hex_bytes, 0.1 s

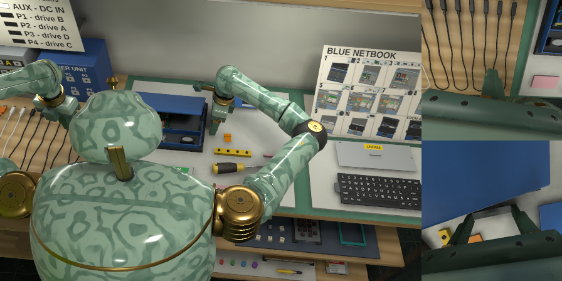R 41 972 804, -18 98 2, 9 0 100, 74. L -400 874 700, 1 100 6, 97 0 -25, 0. Base. Camera 1842, 3 80 60, 100 -3 0

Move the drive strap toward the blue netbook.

7FB80381A8008008006B2800800800800800800FFF800800800
